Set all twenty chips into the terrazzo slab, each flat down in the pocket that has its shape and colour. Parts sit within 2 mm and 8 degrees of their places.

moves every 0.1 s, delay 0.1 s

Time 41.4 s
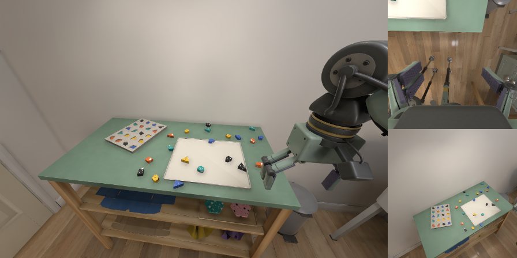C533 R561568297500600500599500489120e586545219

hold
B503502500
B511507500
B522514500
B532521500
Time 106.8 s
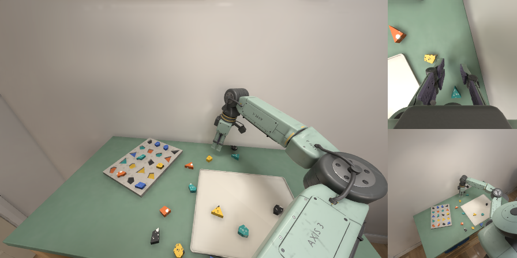C533 R536605381482598509547500588035e577559292

R546504516501511502500
R537507513501509501500
R527508510502507500500
R514507505501504500500
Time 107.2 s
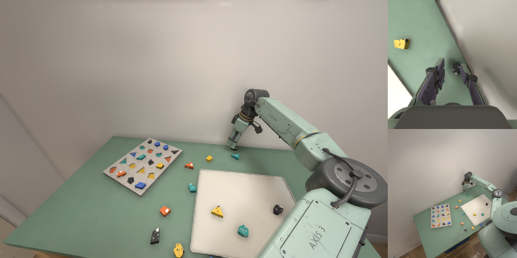C533 R554607387480597513559501581035e579562291

R509506503500503500500
hold
hold
hold
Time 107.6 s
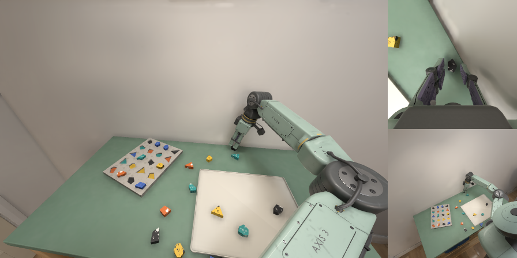C533 R557608388482597517562497579035e580563289

R500508501
R500513501
R499514501
R499513501498500501481
R499509501
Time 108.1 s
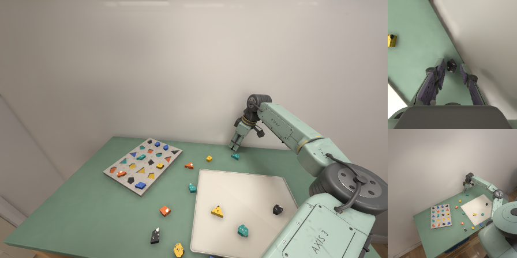C533 R557612388482597517562497578035e581564289

R499506501497499501500
hold
hold
hold
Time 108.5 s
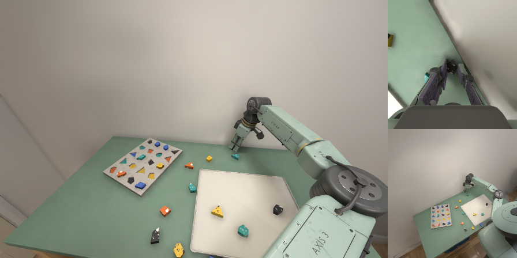C533 R557613388482597518562498579023e581565289

hold
R499492501497500501504
R498482501497499501500
R497473501498498500500
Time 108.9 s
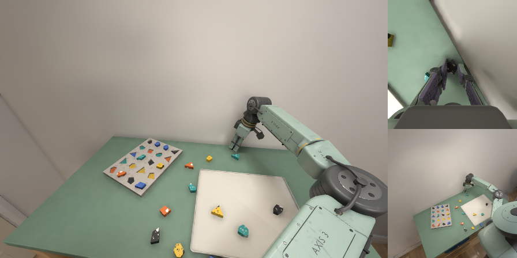C533 R557613387481597516562499578023e581565289

R494473499498495499500
R487481496499490500500
R480488493500486500500
R475495490500483500500
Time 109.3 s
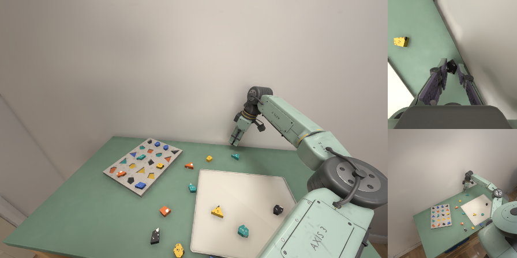C533 R554603387480597514556500583023e579560290

R471499487500481500500
R470500487500481500500e499505503
R471500488500481500500
R470500487499480500500
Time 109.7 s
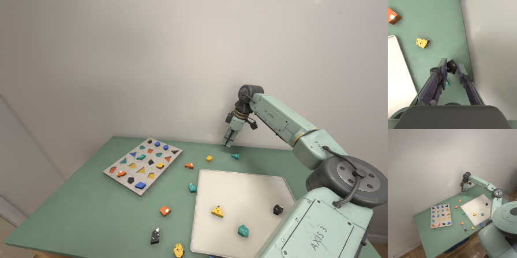C533 R543602382477597509532499595023e578561291

R471499487499481500500
R470500487500481500500
R472500488500482501500
R471500487500481501500
